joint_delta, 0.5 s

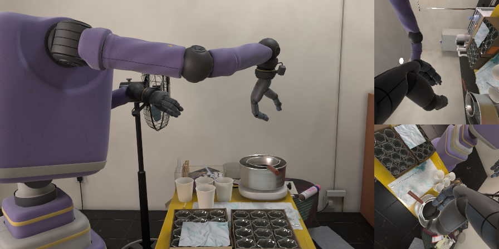R joints 80 43 -55 53 -104 92 41, 640 -453 336, 56 -21 -80, -59 58 -56, 35, tips 17 15 106, 26 66 106, 7 66 106. L joints 47 9 -61 98 51 -30 -57, 479 -151 324, 61 -54 -59, 33 84 -43, 36, tips 17 -14 106, 26 -66 107, 7 -66 107. Torso joints 271. Camera -268 -1142 535, 61 76 -20, 77 -63 -4

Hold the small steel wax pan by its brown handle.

R505545506584519507538499t500499500i500500500m500499500 L511504498541446482548499t500500500i500500500m500500500 T451
